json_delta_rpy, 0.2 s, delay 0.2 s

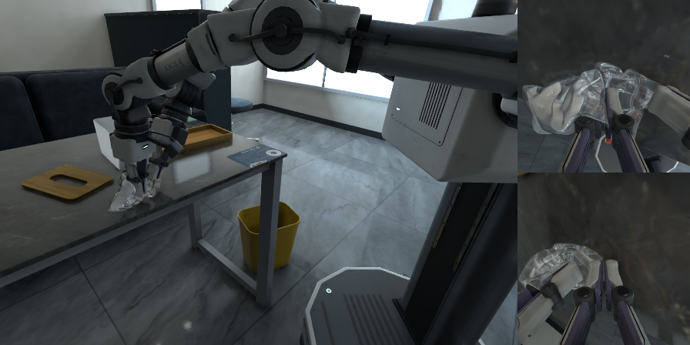R 709 -45 782, 29 45 -85, -47 -71 -53, 1. L 724 15 778, 8 -3 -100, -34 -94 0, 2. Camera 479 547 1096, -3 -89 -45, -100 2 4

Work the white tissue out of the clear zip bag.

{"right": {"grip": 0.00}, "left": {"position": {"x": 1.3, "y": 4.3, "z": -0.1}, "grip": 0.00}}
